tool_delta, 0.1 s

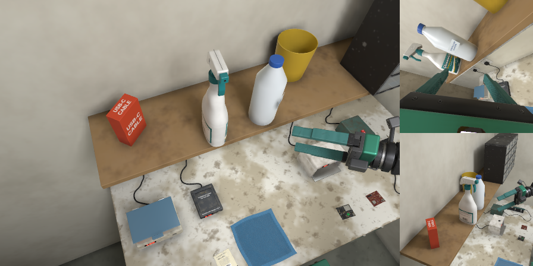R 245 585 362, -88 25 40, 34 92 17, 109. Camera 1917, -2 83 55, 100 2 0

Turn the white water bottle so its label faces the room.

R518482517495502463500
